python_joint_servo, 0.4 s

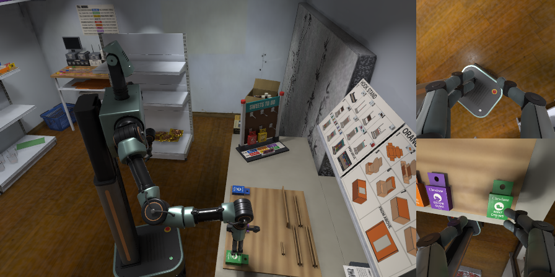R joints 13 54 77 61 -100 92, 436 -540 891, -6 17 -98, -21 -97 -15, 64, tips 0 -41 145, 12 40 146, -12 40 146. L joints -54 10 133 0 -99 -142, 53 292 771, -34 14 -93, 82 52 -22, 39, tips 0 29 146, 12 -28 146, -12 -28 147. Torso joints 742. Base. Camera 201 -1209 1878, 17 82 -55, 97 -22 -3
right.servo_j([0.233, 0.935, 1.335, 1.060, -1.747, 1.612])
right.gripper.move(0.064)
right.move_thumb(0.000, -0.041, 0.145)
right.move_index(0.012, 0.040, 0.146)
right.move_middle(-0.012, 0.040, 0.146)
left.servo_j([-0.951, 0.173, 2.319, 0.002, -1.721, -2.486])
left.gripper.move(0.039)
left.move_thumb(0.000, 0.029, 0.146)
left.move_index(0.012, -0.028, 0.146)
left.move_middle(-0.012, -0.028, 0.147)
torso.move(0.742)
base.move(0.000, 0.000, 0.000)

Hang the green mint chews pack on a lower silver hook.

right.servo_j([0.227, 0.960, 1.317, 1.005, -1.724, 1.730])
right.move_thumb(0.000, -0.042, 0.145)
right.move_index(0.012, 0.040, 0.147)
right.move_middle(-0.012, 0.040, 0.147)
left.gripper.move(0.040)
